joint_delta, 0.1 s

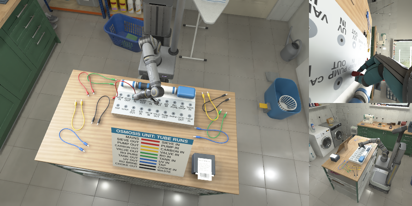R joints 11 34 32 84 -60 99 76, 470 -51 64, -53 -31 -79, 49 -87 1, 0, tips 9 32 103, 13 51 105, 5 38 53. Torso joints 467. Base. Camera 1072 141 1191, -45 -5 -89, -15 99 2

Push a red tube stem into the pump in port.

R497510498502501494506500t507526488i505473486m500500500 B500500500
